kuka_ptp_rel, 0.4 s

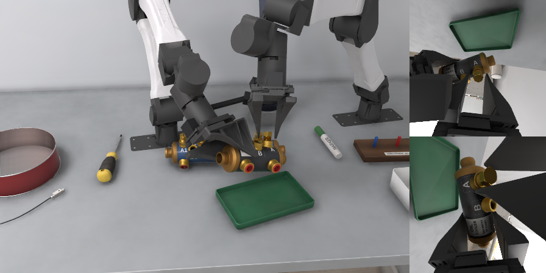R joints 8 -29 145 10 75 71, 358 -171 137, 74 37 -56, 43 38 82, 53. L joints 63 36 49 70 115 45, 318 -115 164, 55 -14 -83, 23 97 -2, 33. Camera 999 -386 636, -82 17 -55, 20 98 0

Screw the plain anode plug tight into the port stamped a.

R: GRIP(42.4)
L: PTP_REL {A1 -1.44, A2 -8.72, A3 15.47, A4 -7.18, A5 -0.44, A6 39.25}
L: GRIP(31.5)
